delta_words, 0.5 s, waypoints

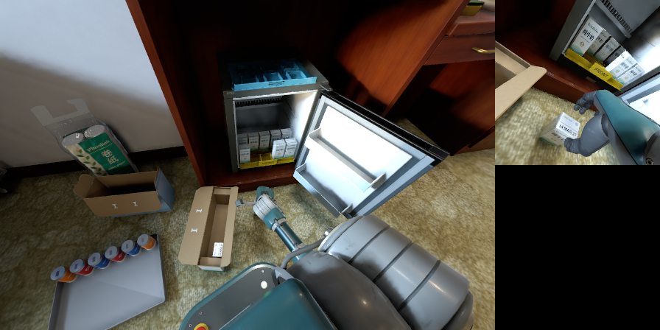R 61 791 392, 0 100 7, 10 -7 99, 56, tips 15 12 124, 24 82 125, 6 82 125, -10 40 66, -21 39 60. Base. Head -32 52. Camera 939, 0 79 61, 100 0 0

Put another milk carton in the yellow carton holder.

R down 31 tipaway 0 open 1t500500500i500499500m500500500r500500500l500501500 B500500500 E501500
